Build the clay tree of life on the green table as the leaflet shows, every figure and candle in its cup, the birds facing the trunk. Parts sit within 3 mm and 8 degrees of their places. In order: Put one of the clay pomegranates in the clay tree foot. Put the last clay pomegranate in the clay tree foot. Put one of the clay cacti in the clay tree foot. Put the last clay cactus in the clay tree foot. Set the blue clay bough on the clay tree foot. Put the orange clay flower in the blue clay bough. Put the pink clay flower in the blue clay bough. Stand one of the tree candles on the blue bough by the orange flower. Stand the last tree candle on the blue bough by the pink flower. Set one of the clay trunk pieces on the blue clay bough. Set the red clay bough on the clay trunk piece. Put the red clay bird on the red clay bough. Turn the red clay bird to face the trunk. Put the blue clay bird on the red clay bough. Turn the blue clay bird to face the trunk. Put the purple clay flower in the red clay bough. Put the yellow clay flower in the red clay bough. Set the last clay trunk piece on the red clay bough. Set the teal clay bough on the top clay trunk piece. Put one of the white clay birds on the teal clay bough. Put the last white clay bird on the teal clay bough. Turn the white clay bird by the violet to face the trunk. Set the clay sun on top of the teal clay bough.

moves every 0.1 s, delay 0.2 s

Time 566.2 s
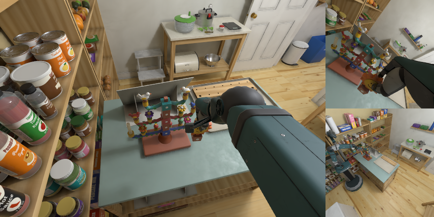C549 R537609321506600500494500600005t516532624i516558625m507545563e538540205 E584549

hold
hold
hold
R494494508500499500500
R488489517500497500500
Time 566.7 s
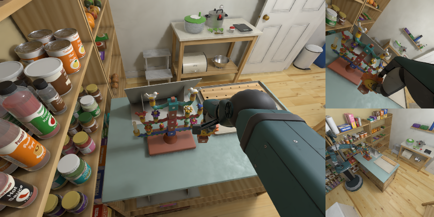C549 R540609320506600500497500600005t516532624i516558625m507545563e537540204 E586549

R482484527500496500500
R478480533500495500500
R475477537500495500500
R473476539500495500500
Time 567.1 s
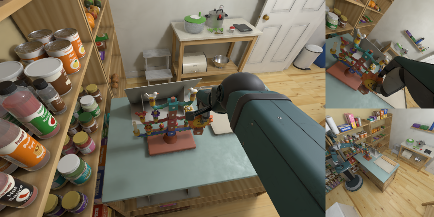C549 R536605326506600500494500600005t516532624i516558625m507545563e537541210 E586549

R472476540500496500500
R473477538501496501500
R475479535501496500500
R478482530501497500500
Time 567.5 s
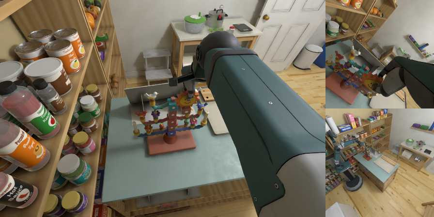C549 R524594344506600499486502599005t516532624i516558625m507545563e535547226 E586549

R484488523501498500500
R489493515
R493498508500499500500
R496502503
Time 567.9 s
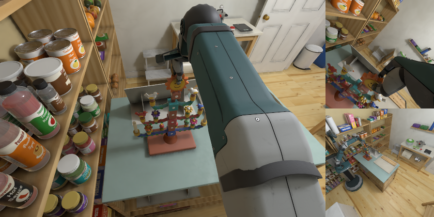C549 R516588356506600500482501598005t516532624i516558625m507545563e531558242 E586549

R499503501
R500502500
R500501499
R500501500
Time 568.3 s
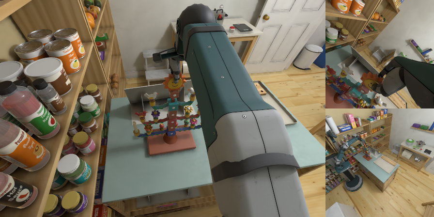C549 R514589358506600500481501598005t516532624i516558625m507545563e530561245 E586549

hold
hold
R500499499
hold
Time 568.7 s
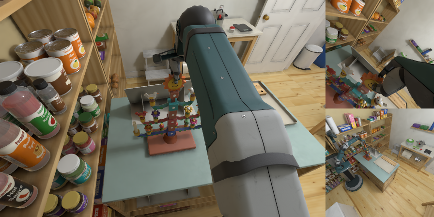C549 R514590358506600500481501598005t516532624i516558625m507545563e530561245 E586549

R500499499t501507498i501495498
hold
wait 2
R499501498
R498504497501500500500
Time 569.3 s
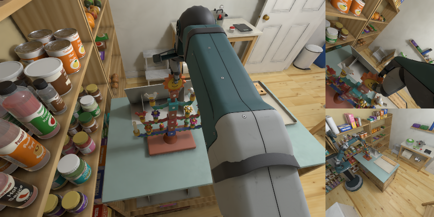C549 R514590358506600500481501598005t516532624i516559625m507545563e530561245 E586549

R499505497
R500504499
R501504502
R501505503
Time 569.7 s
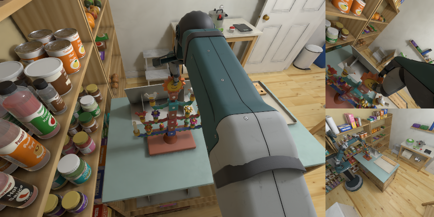C549 R514592357505600501481500598005t516532624i516559625m507545563e530559243 E586549

R501505501
R501504499
R500502499
R500501500
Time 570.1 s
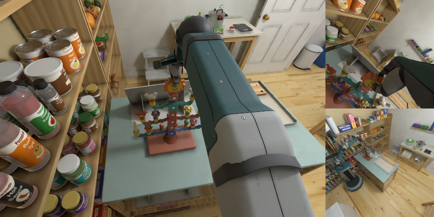C549 R514594358506600500481501598005t516532624i516559625m507545563e530559244 E586549

hold
R500500499
hold
hold
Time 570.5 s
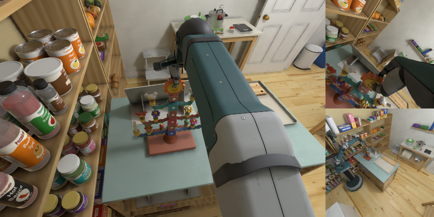C549 R514595358506600501481500598005t516532624i516559625m507545563e530559243 E586549

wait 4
R500499499
hold
hold
R500503499
R501506499
R501506499
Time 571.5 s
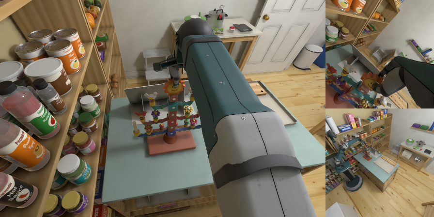C549 R514595358506600501481500598005t516532624i516559625m507545563e530559243 E586549

R500504499
hold
hold
hold
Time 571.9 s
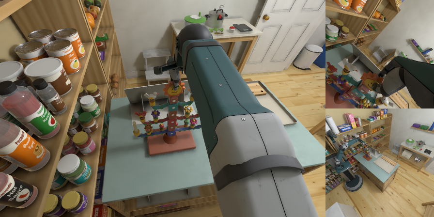C549 R514597358506600501481500598005t516532624i516559625m507545563e530558242 E586549

Rt500503499i500497499
Rt501500500i500499500
Rt500498500i500502500
Rt500496500i500504500
Rt500489500i500512500m500500502
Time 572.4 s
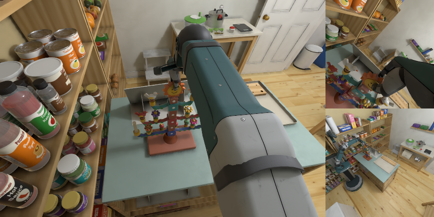C549 R514597358506600501481500598006t516531624i516560625m507545563e530558242 E586549

Rt499477500i499525500m500499505
Rt499474500i499528500m500499504
Rt499481500m500500506
Rt500490500m500500506
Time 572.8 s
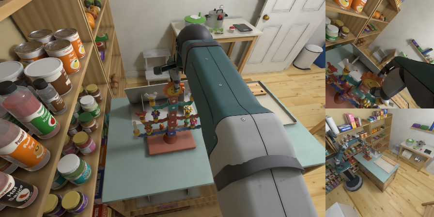C549 R514597358506600501481500598021t516521624i516572625m507544565e530558242 E586549

hold
Rm500500503
hold
R500495500m500500501
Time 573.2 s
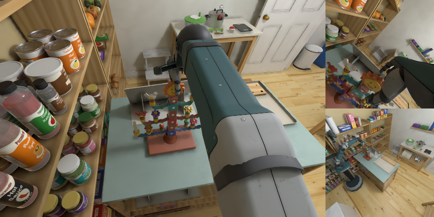C549 R514597358506600501481500598051t515502624i515592625m507544573e530558242 E586549

R500486500
R503479494500501500500
R508476483500502501500
R514478469500503501500
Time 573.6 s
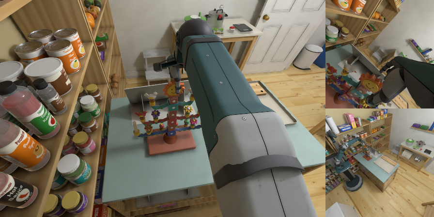C549 R514594358506600501481500598051t515502624i515592625m507544574e530559243 E586549

R518482458500505502500
R521486453500506502500
R523489451499506502500
R522492452499506502500
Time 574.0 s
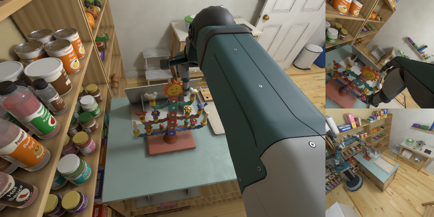C549 R520586344503600501487500599051t515502624i515592625m507544574e533550231 E586549

R521495455499506502500
R518499463499505501500
R513504474499504501500
R508508485
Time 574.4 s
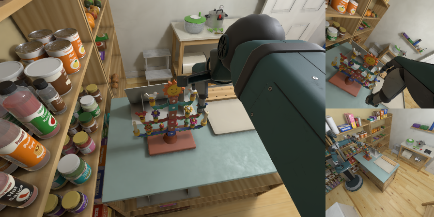C549 R529583324501600501496499600051t515502624i515592625m507544574e536541209 E586549

R504509494499501500500
R502508498
R501506500
hold
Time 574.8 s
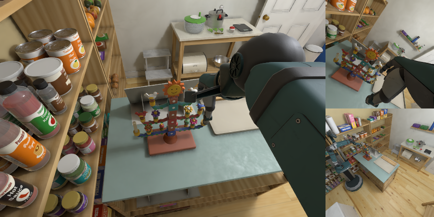C549 R532585319500600500499500600051t515502624i515592625m507544574e537539201 E586549

R500501500
hold
hold
R500500500
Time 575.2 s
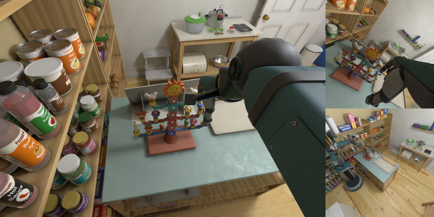C549 R532587319500600500499500600051t515502624i515592625m507544574e537539201 E586549

hold
hold
hold
hold
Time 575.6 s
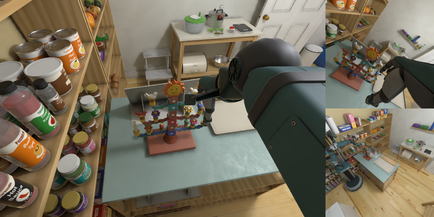C549 R532587319500600500499500600051t515502624i515592625m507544574e537539201 E586549

hold
hold
hold
hold
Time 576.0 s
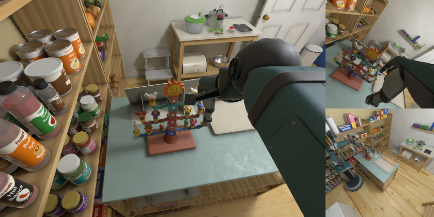C549 R532587319500600500499500600051t515502624i515592625m507544574e537539201 E586549

done
